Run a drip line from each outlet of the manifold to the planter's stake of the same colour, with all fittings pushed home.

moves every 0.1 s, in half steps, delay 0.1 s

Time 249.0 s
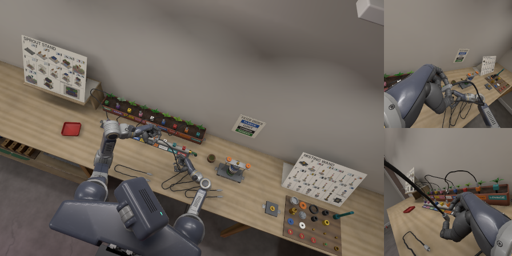C558 R527832382410541516504473596018t517524607i517570608m506544574r490540566l478539559e544838280 L501761381571560465456500410001t517465606i519443608m507455563r490456556l478458551e429804369

hold
hold
hold
R493500495502498498500t501505500i501495500
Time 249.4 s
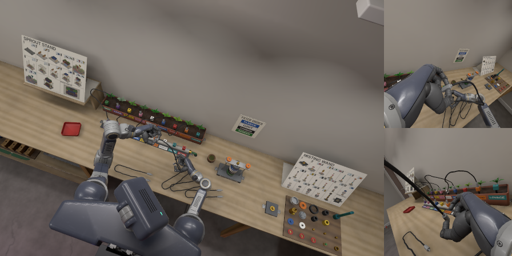C558 R527832382410541516505473596018t517524607i517570608m506544574r490540566l478539559e544838280 L501761381571560464456500410001t517465606i519443608m507455563r490456556l478458551e429804369

R487502492503498496500
R489502494501500496500i501495500 Lt503487494i503515488
Ri500495500
Rt500501500i500495500
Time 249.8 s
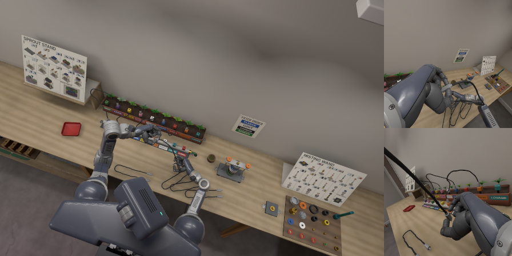C558 R525833381411543516503473596010t518529607i518564608m506544574r490540566l478539559e543838279 L501761381572560464456500410001t518465606i518443607m507455563r490456556l478458551e429804369

Rt500502500i501495500
Rt500503500i501494500
R500498498t500504500i501494500
Rt500504500i500494500
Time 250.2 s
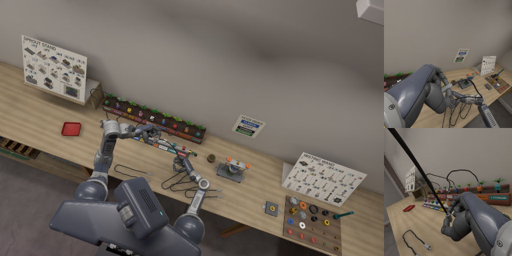C558 R525833381411543515503473596004t517531607i519558609m506544574r490540566l478539559e543838279 L501761381571560464456500410001t519465606i519443607m507455563r490456556l478458551e429804369

Rt500503498i500496497
Rt501511493i502489491m500500498r500500497l500500498
Rt502519488i504482486m500500497l501500497
Rt503520488i505481486m500500497r500500497
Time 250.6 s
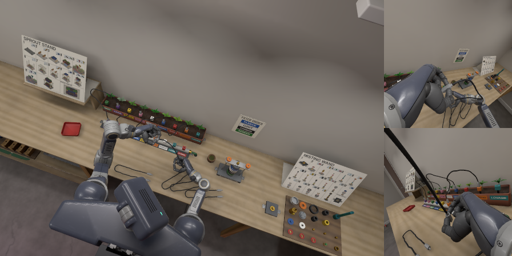C558 R525833381411543515503473596002t517533606i518557608m506544573r490540564l478539558e543838279 L501761381571560464456500410001t519465606i519443607m507455563r490456556l478458551e429804369

Rt503521488i505479486m500500497r500500497l501501498
R500492498t503520489m500500497r500500497l501500498 L500506498500500498500
R500480498m500500497r500500497l500500498 L500516498501498494500
R503460496t503520488m500500497r500500497l500500498 L500534498502492488500
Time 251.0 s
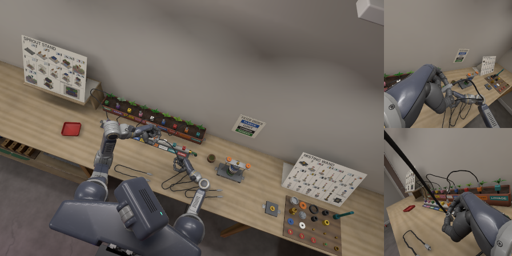C558 R525832381411543515503473596001t518534606i518556608m506544569r490540561l479540555e543838279 L501762381572559465456501410001t519465606i519443607m507455563r490456556l478458551e429805368

R503436496496500501500 L501554496503488482500
R505422497491498503500m500500497r500501498l500501498e531496530 L499570494503486480500
R507418497487496502500 L497578491503484480500
R511416496485498503500 L496582489503484480500
